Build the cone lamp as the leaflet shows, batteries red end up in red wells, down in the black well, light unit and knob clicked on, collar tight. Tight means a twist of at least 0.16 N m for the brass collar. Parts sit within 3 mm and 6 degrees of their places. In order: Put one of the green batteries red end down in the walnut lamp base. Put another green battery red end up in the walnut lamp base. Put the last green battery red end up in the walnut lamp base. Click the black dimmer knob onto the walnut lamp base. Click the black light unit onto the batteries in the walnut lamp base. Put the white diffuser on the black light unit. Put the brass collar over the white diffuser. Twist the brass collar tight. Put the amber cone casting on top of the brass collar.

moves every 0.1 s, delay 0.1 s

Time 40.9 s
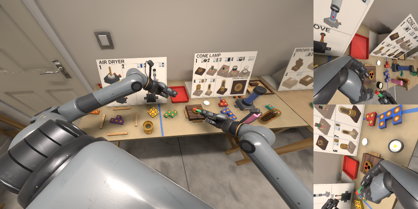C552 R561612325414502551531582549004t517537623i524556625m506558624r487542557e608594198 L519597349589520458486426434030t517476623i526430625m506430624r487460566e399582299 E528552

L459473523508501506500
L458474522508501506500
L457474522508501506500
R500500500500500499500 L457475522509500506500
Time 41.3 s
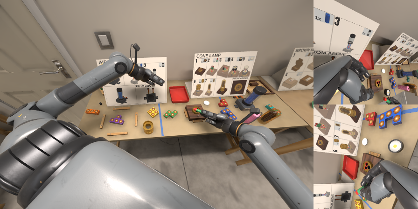C552 R561612325414502551531582549004t517537623i524556625m506558624r487542557e608594198 L501586359586534461492434425030t517476623i526430625m506430624r487460566e394575296 E528552

R500499501500498497500 L456477522509500506500
R501498503500496494500 L455478521509500506500
R502497505499495490500 L454479521508500506500
R502497507499493486500 L453481521508500506500
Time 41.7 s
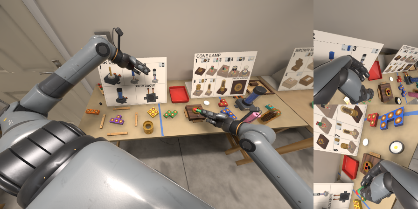C552 R561612326413508548534580550004t517537623i524556625m506558624r487542557e610592201 L483576368582546467498444417030t517476623i526430625m506430624r487460566e391572294 E528552

R502496508499492484500 L453483520509500507500
R502496508499492484500 L453484519509500508500e496491497
R501496507499491484500 L452485519509500508500e496490498
R501496508500491483500 L451487518509500508500e497492498
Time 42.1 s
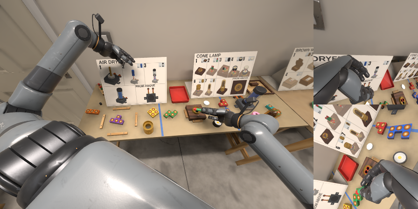C552 R562612329412529538546571553004t517537623i524556625m506558624r487542557e614587209 L462569377577558474503456410030t517476623i526430625m506430624r487460566e390569292 E528552

R501497508500491483500 L451489517509500509500
R501497508499492483500 L450491517509500509500
R501497508499492484500 L451494516509500510500
R500497508499491484500 L450496515509500511500
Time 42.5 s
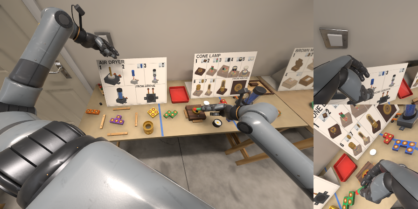C552 R562612332418551526555559559004t517537623i524556625m506558624r487542557e616583218 L441566385569570482507469405030t517476623i526430625m506430624r487460566e389567292 E528552

R500498508500491483500 L450499515509501512500
R501498507500492483500 L451503514508501512500
R501498507499492483500 L451506513508502513500e497492498
R500499507499492484500 L451510513508503514500
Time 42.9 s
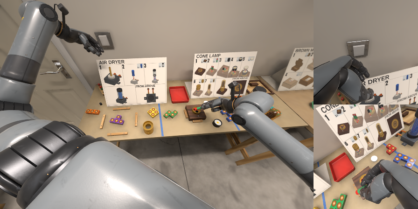C552 R563612335430570516560545566004t517537623i524556625m506558624r487542557e617579227 L419566392555583491510483402030t517476623i526430625m506430624r487460566e388564292 E528552

R499499507500491484500e500488519 L453516513508504515500
R500500508500491483500 L456522512507504516500
R500500508500492483500 L460528511506505516500
R499501507500492484500 L463533511505507516500
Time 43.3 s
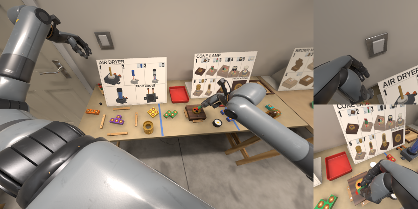C552 R564612338448585507560530574004t517537623i524556625m506558624r487542557e616575236 L398574398535594498506496400030t517476623i526430625m506430624r487460566e388563292 E528552

R500502507500491484500 L469540511504508516500
R499502507500491484500 L476544510503509515500
R499503507500492483500 L483548509502509513500
R500504507500492483500 L488551508501509512500e504510503
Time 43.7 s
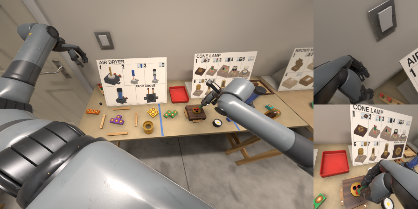C552 R564613341470595502556516582004t517537623i524556625m506558624r487542557e614572243 L385592402514599500493501400030t517476623i526430625m506430624r487460566e389566293 E528552

R500505506500492484500 L494551508501508509500e504509504
R499506506501492485500 L498549506500506507500
R499507505501493487500 L500541504500504505500
R500508503500495491500 L501531502
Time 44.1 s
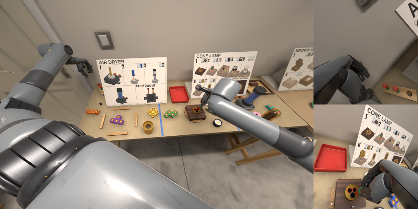C552 R565616343493600500548503588004t517537623i524556625m506558624r487542557e612570248 L382613405501600499482499402030t517476623i526430625m506430624r487460566e391570295 E528552

R500509501500497495500 L501521501501501501500
R500509500500498497500 L501513500
R500506500 L500505500
hold
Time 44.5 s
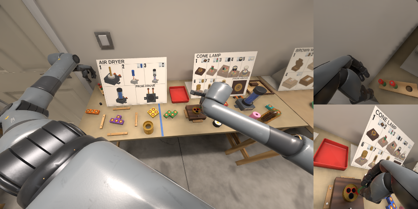C552 R565619344500600500544500590004t517537623i524556625m506558624r487542557e611571249 L382621406499600500481500402030t517476623i526430625m506430624r487460566e393573295 E528552

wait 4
L500500499
hold
hold
hold
R499499499
R498498499
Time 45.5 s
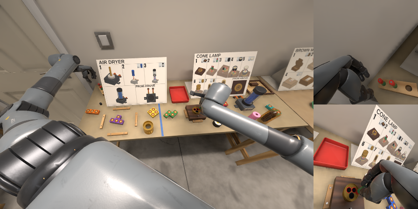C552 R565620344500600500544500590004t517537623i524556625m506558624r487542557e611571249 L382621406500600500481500402030t517476623i526430625m506430624r487460566e392573295 E528552

R497497498
R496497498499500501500
R495497498
R495496498
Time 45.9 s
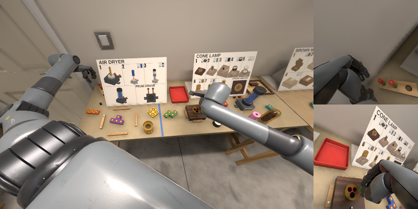C552 R564619343499600499544501590004t517537623i524556625m506558624r487542557e611571250 L382621406500600500481500402030t517476623i526430625m506430624r487460566e392573295 E528552

R496497498
R497499498
R498501499
R499503499499500500500
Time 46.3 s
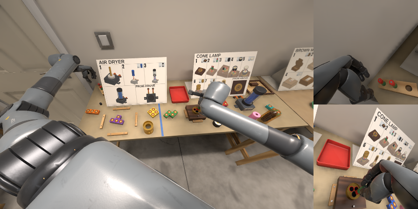C552 R562618342499600499544501590004t517537623i524556625m506558624r487542557e611571250 L382621406500600500481500402030t517476623i526430625m506430624r487460566e392573295 E528552

R500505500e500498501
R500505500
R501505500
R500506500
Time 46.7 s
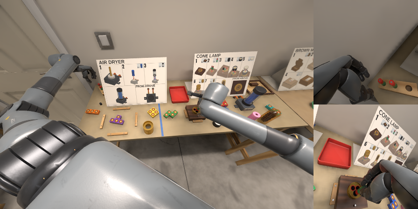C552 R562620342499600498544502590004t517537623i524556625m506558624r487542557e610571250 L382621406499600500481500402030t517476623i526430625m506430624r487460566e392573295 E528552

R500505500
R500505499
R500505499
R500505500
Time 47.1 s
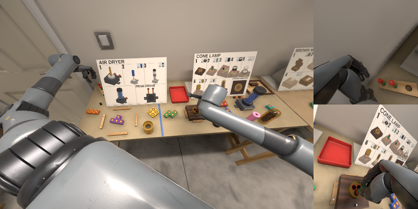C552 R562622342499600498544502590004t517537623i524556625m506558624r487542557e610572250 L382621406500600500481500402030t517476623i526430625m506430624r487460566e392573295 E528552

R500505500
R500506500
R501506500
R501505500
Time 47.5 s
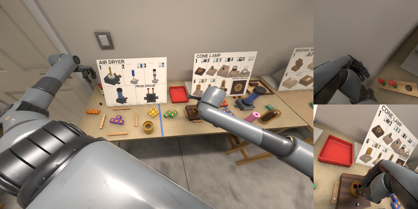C552 R562625342499600498544502590004t517537623i524556625m506558624r487542557e610573250 L382621406500600500481500402030t517476623i526430625m506430624r487460566e392573295 E528552

R500505499
R500505499
R500505500
R500505500
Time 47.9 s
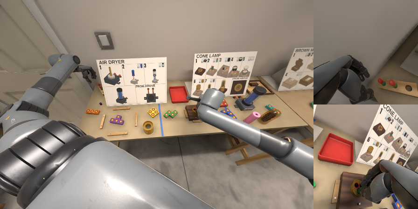C552 R562627342499600498544502590004t517537623i524556625m506558624r487542557e610574250 L382621406500600500481500402030t517476623i526430625m506430624r487460566e392573295 E528552

R500506500
R500505500
R500504500
Rt501513495m500492496r500501499
